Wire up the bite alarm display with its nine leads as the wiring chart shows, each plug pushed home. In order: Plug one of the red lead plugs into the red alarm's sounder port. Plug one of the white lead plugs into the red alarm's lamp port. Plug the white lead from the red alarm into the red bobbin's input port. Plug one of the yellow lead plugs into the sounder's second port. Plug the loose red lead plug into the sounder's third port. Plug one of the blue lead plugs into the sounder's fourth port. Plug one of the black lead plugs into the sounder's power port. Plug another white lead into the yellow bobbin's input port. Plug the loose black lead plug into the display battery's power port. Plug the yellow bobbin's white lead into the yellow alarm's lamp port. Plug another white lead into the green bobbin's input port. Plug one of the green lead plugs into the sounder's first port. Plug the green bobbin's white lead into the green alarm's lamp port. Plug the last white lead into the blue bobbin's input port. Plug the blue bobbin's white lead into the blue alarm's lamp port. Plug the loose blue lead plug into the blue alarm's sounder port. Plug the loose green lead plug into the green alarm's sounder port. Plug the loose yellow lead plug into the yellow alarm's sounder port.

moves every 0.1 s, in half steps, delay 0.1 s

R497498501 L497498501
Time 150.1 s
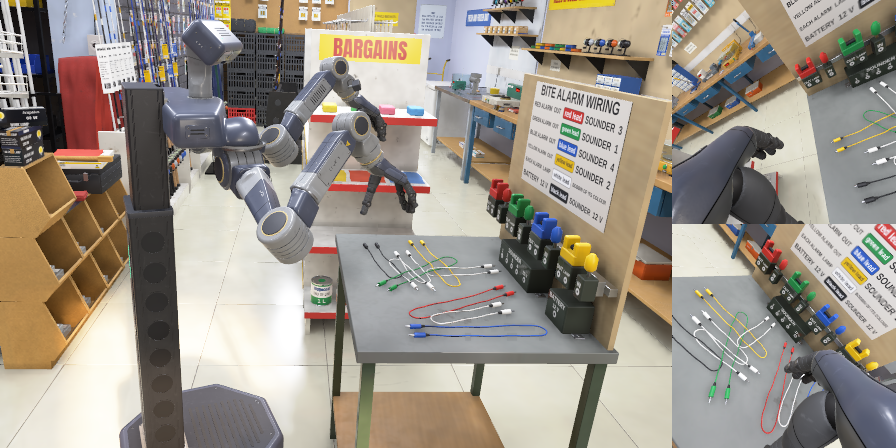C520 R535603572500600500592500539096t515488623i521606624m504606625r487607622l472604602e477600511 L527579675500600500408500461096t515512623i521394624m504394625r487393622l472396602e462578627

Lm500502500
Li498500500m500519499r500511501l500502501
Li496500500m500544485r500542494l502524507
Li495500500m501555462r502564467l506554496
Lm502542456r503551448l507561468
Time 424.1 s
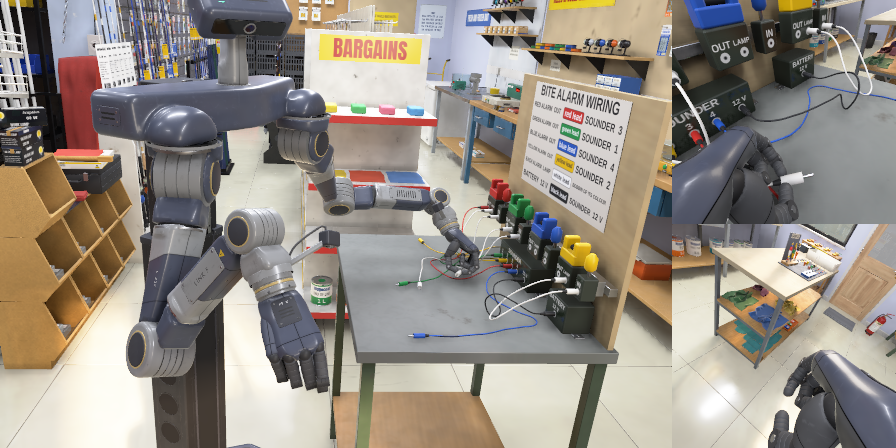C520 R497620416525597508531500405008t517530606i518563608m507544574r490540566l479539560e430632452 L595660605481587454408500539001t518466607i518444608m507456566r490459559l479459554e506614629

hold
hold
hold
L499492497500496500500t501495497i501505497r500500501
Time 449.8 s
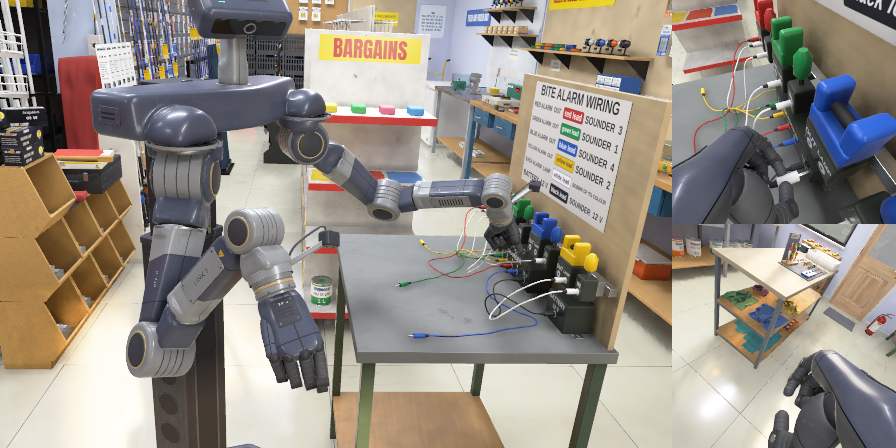C520 R497620416525597508531500405008t517530606i518563608m507544574r490540566l479539560e430632452 L627636588549586485507479402000t518465606i519444608m506455563r490457556l478458551e538607604

L515498500499500506500
L513498501
L513498501500498500500
L514496502500496500500
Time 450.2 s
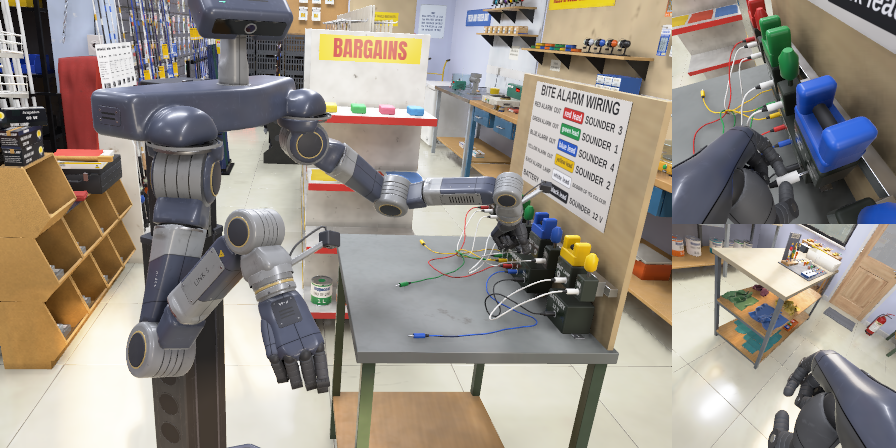C520 R497620416525597508531500405008t517530606i518563608m507544574r490540566l479539560e430632452 L631637588545588485508480402000t518465606i519444608m506455563r490457556l478458551e542603602

L517496501500496500500
L520498500500496500500t501489495i502511494
L515498500t502487493i503512492
L513498501t503485493i503514491
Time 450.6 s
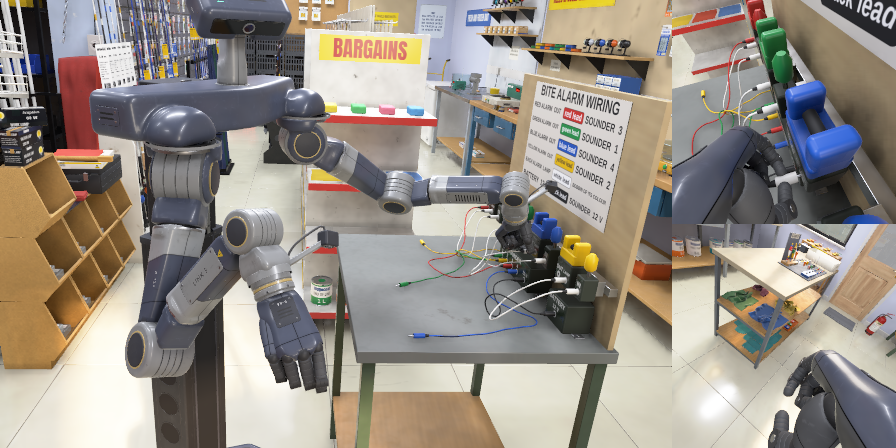C520 R497620416525597508531500405008t517530606i518563608m507544574r490540566l479539560e430632452 L634636588544589487512480403000t517465606i519444608m506455563r490457556l478458551e544601599

L513498501t505484491i504516489
L513498501t505482490i504518487
L514498502
L514498502
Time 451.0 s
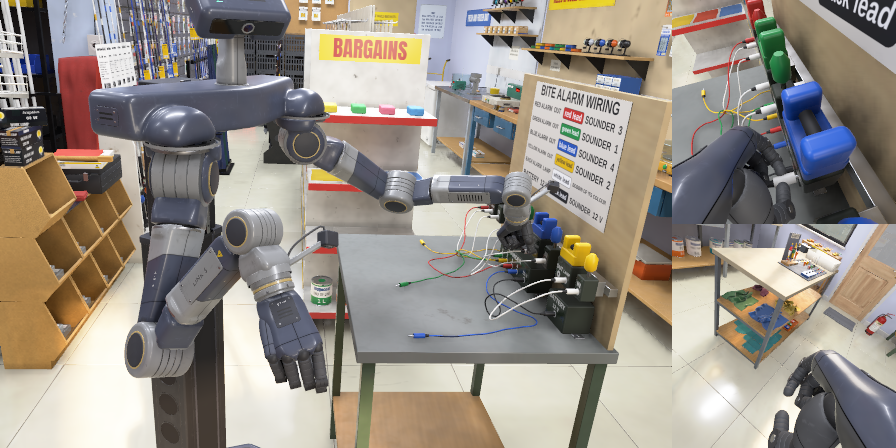C520 R496620416525597508531500405008t517530606i518563608m507544574r490540566l479539560e430632452 L635636588544589487512480403000t515464605i519444608m506455563r490457556l478458551e545600598

L513498501
L512496503
L514496502
hold
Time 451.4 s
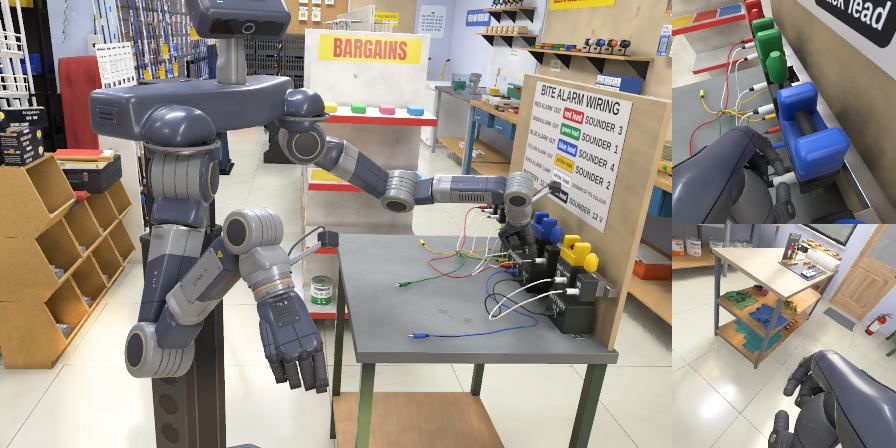C520 R496620416525597508531500405008t517530606i518563608m507544574r490540566l479539560e430632452 L636637588544589487512480403000t515464605i519444608m506455563r490457556l478458551e546599598

L516496503t505481489
hold
hold
L512496503
